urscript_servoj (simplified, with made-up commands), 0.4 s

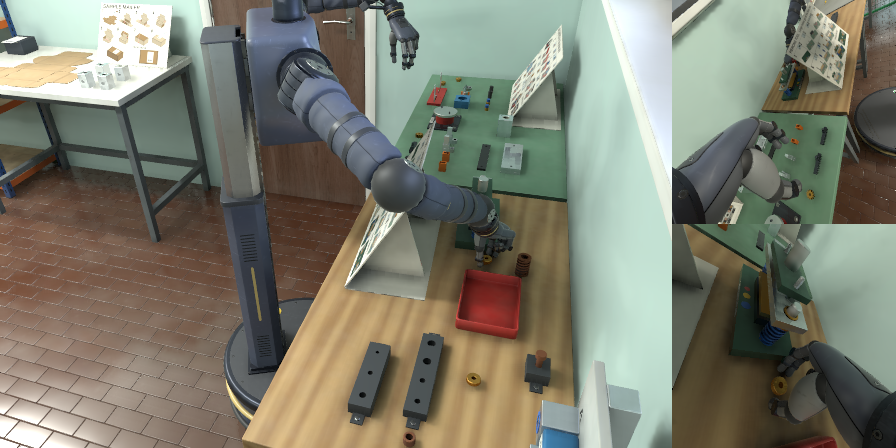R joints 60 67 -97 99 70 -21 0, 482 -300 819, 0 -1 -100, 78 63 0, 41, tips 15 19 124, 24 74 126, 6 74 125, -10 40 66, -21 39 60. L joints 103 90 -98 103 123 -75 -60, 418 399 1093, 0 0 -100, -33 94 0, 57, tips 15 -11 124, 24 -82 125, 6 -83 126, -10 -40 66, -21 -40 59. Torso joints 760. Base. Camera -6 -1329 1672, 9 82 -56, 99 -13 -4
right: servoj([1.0444, 1.1756, -1.6990, 1.7325, 1.2258, -0.3657, -0.0056])
right: rq_move(147)
right: set_thumb([0.015, 0.019, 0.124])
right: set_index([0.024, 0.074, 0.126])
right: set_middle([0.006, 0.074, 0.125])
right: set_ring([-0.010, 0.040, 0.066])
right: set_little([-0.021, 0.039, 0.060])
left: servoj([1.7907, 1.5658, -1.7049, 1.7992, 2.1439, -1.3085, -1.0518])
left: rq_move(105)
left: set_thumb([0.015, -0.011, 0.124])
left: set_index([0.024, -0.082, 0.125])
left: set_middle([0.006, -0.083, 0.126])
left: set_ring([-0.010, -0.040, 0.066])
left: set_little([-0.021, -0.040, 0.059])
set_torso([0.760])
set_base([0.000, 0.000, 0.0000])

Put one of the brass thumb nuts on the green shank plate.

right: servoj([1.0395, 1.1710, -1.6993, 1.7257, 1.2233, -0.3612, -0.0049])
right: rq_move(177)
right: set_thumb([0.015, 0.025, 0.124])
right: set_index([0.024, 0.068, 0.126])
right: set_middle([0.006, 0.069, 0.125])
left: set_ring([-0.010, -0.040, 0.065])
set_base([0.000, 0.000, 0.0001])
